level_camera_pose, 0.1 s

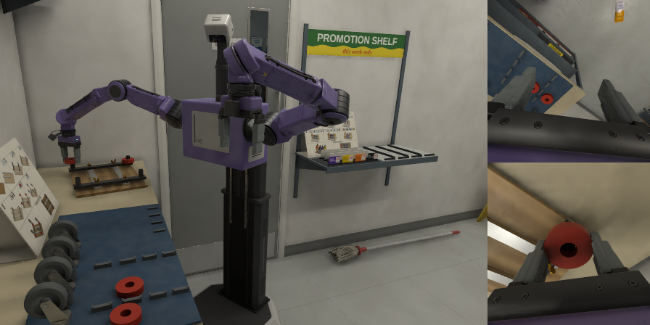R -853 466 1634, 0 100 0, -96 0 26, 62. L -5 193 838, 0 100 0, 79 0 -61, 94. Base. Camera 550, 0 27 96, 100 -2 0
R287616659500600500404500526062 L499548460500600500579500439094 B500500500

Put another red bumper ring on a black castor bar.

R287617659500600500404500526052
